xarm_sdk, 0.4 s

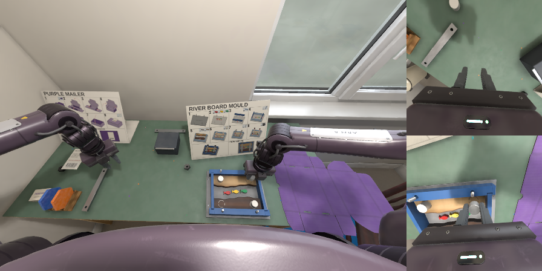R 362 -225 78, 0 0 -100, -3 -100 0, 25. L 401 403 134, 0 0 -100, 64 -77 0, 32. Base. Head 0 52. Camera 130 1 690, 61 0 -79, 0 -100 0
right.set_servo_cartesian([361.8, -224.8, 77.6, -179.9, 0.1, -1.5])
right.set_gripper_position(192)
left.set_servo_cartesian([400.8, 403.0, 134.0, 179.8, -0.1, 39.5])
left.set_gripper_position(246)
base.move(0.0, 0.0, 0.0)
head.move(0.0, 52.1)

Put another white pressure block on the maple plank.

right.set_servo_cartesian([361.9, -223.8, 70.8, -179.9, -0.1, -1.6])
right.set_gripper_position(146)
left.set_servo_cartesian([400.9, 403.2, 133.9, 179.9, -0.1, 39.5])
